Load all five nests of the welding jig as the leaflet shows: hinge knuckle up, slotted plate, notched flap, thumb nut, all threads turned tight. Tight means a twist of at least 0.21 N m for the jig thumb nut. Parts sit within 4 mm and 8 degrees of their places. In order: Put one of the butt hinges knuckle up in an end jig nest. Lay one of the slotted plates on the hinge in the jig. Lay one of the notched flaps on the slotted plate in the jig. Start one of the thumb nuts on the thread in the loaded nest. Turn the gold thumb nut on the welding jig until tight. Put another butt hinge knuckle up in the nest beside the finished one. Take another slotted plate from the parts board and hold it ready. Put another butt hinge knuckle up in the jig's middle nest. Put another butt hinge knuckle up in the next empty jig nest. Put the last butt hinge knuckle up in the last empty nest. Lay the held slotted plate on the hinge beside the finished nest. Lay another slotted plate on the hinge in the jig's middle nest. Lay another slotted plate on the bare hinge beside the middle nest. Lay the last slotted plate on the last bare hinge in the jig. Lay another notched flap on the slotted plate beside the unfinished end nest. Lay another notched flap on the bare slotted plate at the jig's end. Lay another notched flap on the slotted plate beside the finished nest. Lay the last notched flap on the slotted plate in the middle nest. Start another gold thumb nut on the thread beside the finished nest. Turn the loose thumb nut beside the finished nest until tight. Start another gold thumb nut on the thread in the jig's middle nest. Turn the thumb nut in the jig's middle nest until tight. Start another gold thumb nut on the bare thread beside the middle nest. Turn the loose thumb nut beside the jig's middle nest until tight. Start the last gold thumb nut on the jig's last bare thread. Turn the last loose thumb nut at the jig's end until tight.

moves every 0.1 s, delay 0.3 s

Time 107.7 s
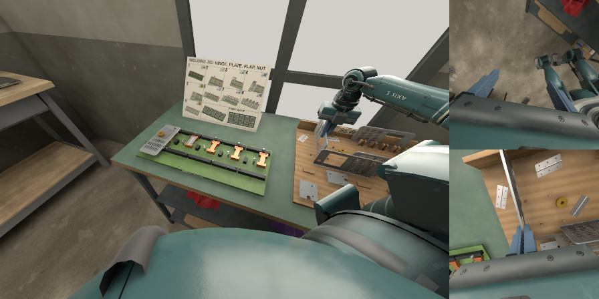C546 R599596362500600500594500466003e620542291 L399571262506600503599495485106e371529192 E475546

R474461490498496504500 L531491531516546492500e500487521
R457474483497492507500 L531490531519546493500e500491522
R446487478496490509500 L531491531521545494500e500495523
R441494476496490510500 L531490531523544495500
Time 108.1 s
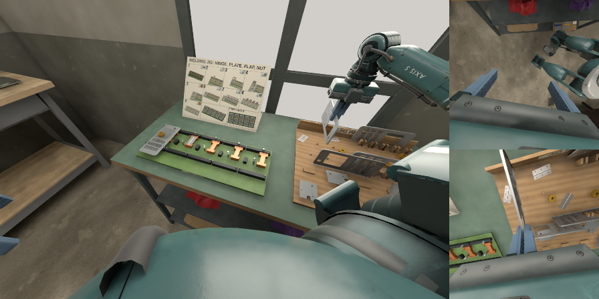C546 R596576361499600500594501467003e619540293 L412568275523597510566492426106e370523201 E475546

R440498475496490511500 L531490531525543497500
R440499475497490511500 L531490531527543497500
R439499475497490511500 L531490531528542498500
R439499476497490511500 L530491531530540499500e502504526
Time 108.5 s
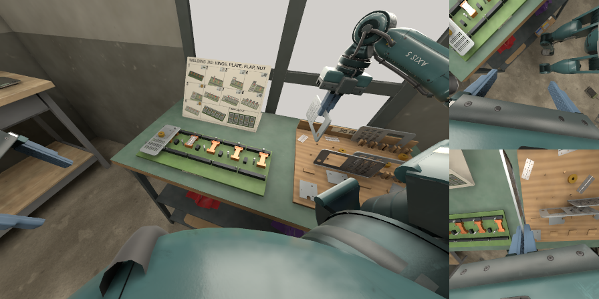C546 R574570352487599494597512480003e617539295 L426564288540590518508517402106e370522212 E475546

R439498476498490511500 L530492530532538500500
R440498475498490511500 L530494528532535500500
R439498475498490512500e487493517 L529501525526527500500
R439498475499491512500e485492519 L527508521518518501500
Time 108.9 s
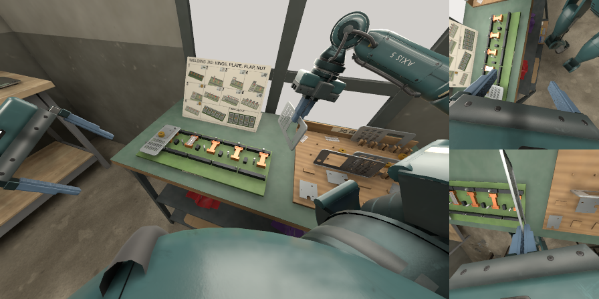C546 R549569342474596488597525493003e614538301 L438560301555580525455553428106e371523223 E475546

R439498476499491512500e483493521 L522512515509509501500
R440498475499491512500e479494523 L517512509
R440497475499491513500e475494524 L509508504
R439497475500491513500e473496525
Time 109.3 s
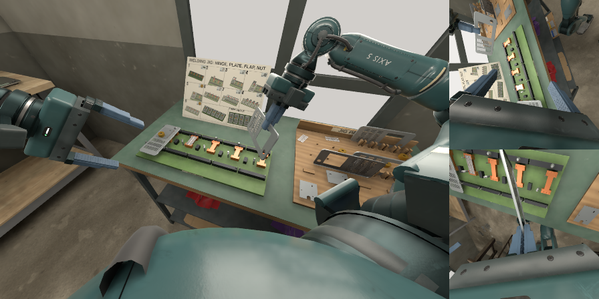C546 R524568332462591482592540506003e608535309 L450561310564571529436570469106e373527233 E475546

R439497475501492513500e470496525
R440497476501492513500e465497525
R440497476501492513500e463497524
R441496477501493513500
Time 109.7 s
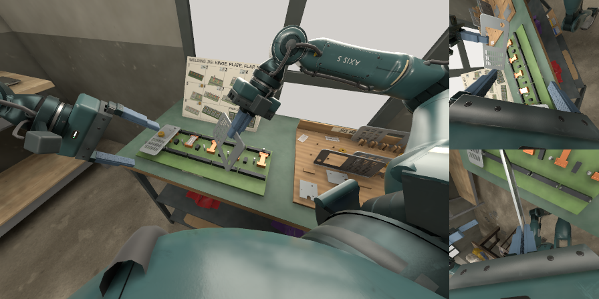C546 R499567322450583476582554518003e596533320 L454564312564571529436570470106e373527235 E475546

R449497479501494511500 L500500500
R460497484501495509500
R477498491500497506500
hold
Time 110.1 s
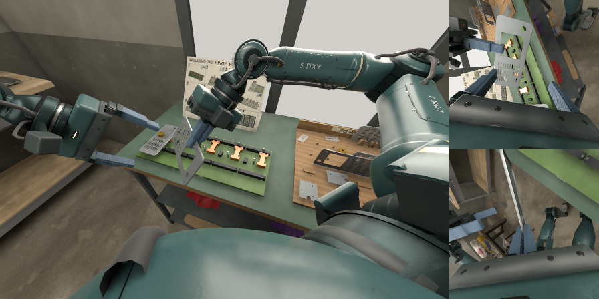C546 R475566313440575472570566527003e580532329 L454564312564571530436570470106e373527235 E475546

R499500500
hold
L500500501
L501502504500499499500
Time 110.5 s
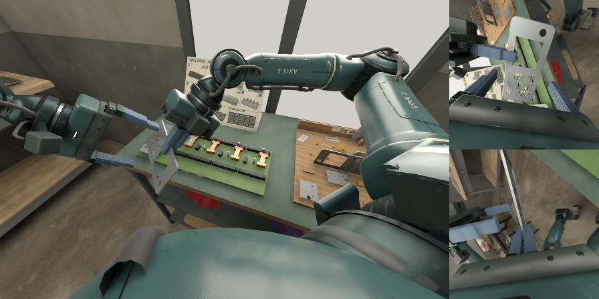C546 R466565310436571470564571530003e575533331 L454564312564571530436570470106e373527235 E475546

L503504507
L506507508500499499500
L508508508
L509509506
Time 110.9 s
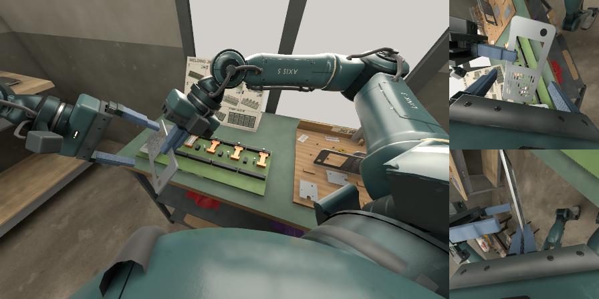C546 R466565310436571470564571530003e575533331 L454564313564571530437571469106e374528236 E475546

L508509505
L507508503
L505505502
L503503501
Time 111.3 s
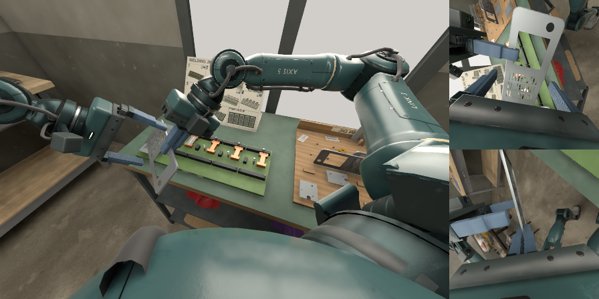C546 R466565310436571470564571530003e575533331 L457568316564570530437571469106e375529240 E475546

hold
hold
L500500500500500500468
hold
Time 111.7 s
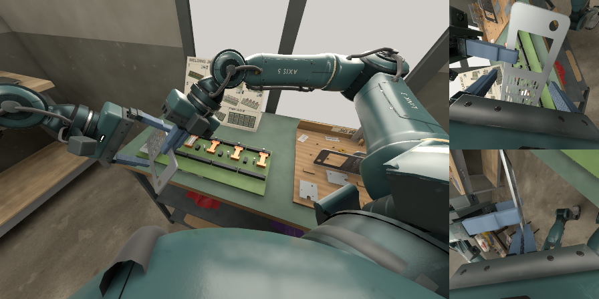C546 R466565310436571470564571530003e575533331 L459570317564570530437571469106e376529242 E475546

hold
hold
hold
hold
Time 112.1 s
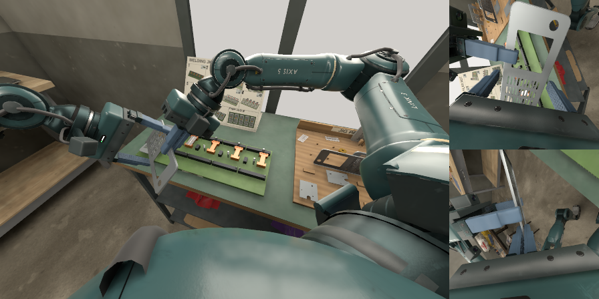C546 R466565310436571470564571530003e575533331 L459570317564570530437571469089e376529242 E475546

hold
hold
R499500500500500500521
hold
hold
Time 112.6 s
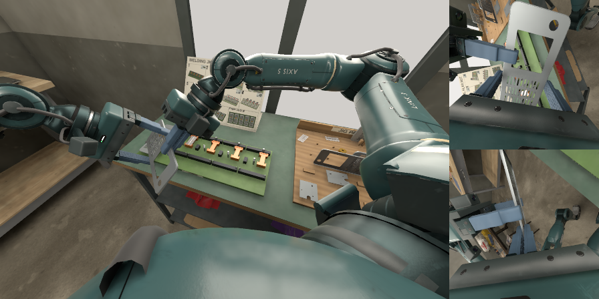C546 R466565310436571470564571530003e575533331 L459570317564570530437571469085e376529242 E475546

hold
hold
hold
R504496502
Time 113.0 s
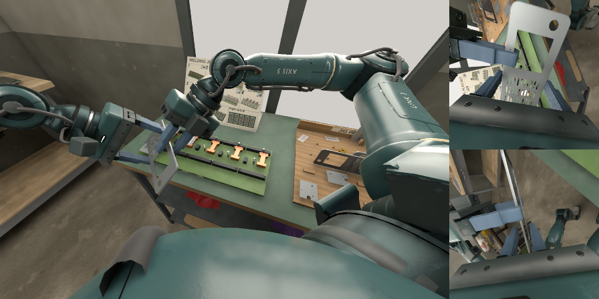C546 R466565310436571470564571530024e575533331 L459570317564570530437571469085e376529242 E475546

R511489506
R521484511500501499518
R530483516499503497500
R538493521498505494500 L494500495498499502500
R544508525497508491500 L484501486496499505500e495492486
